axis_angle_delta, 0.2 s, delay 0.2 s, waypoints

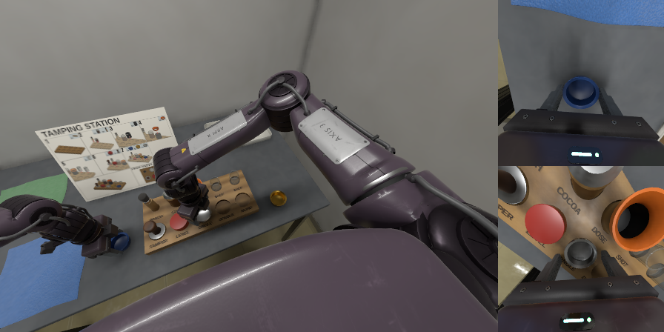R 390 62 63, 0 -1 -100, 80 -60 0, 77. L 400 361 26, -1 0 -100, 100 5 0, 66. Base. Camera 124 -23 657, 54 -21 -81, -36 -93 0

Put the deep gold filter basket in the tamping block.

right position: -0.2 -1.2 2.5; rotation: 0.76 -0.36 -0.54 0.1
left position: 0.0 0.0 0.0; rotation: 0.92 -0.36 0.13 0.2; gripper: 6.4
base: 0.1 0.0 0.0
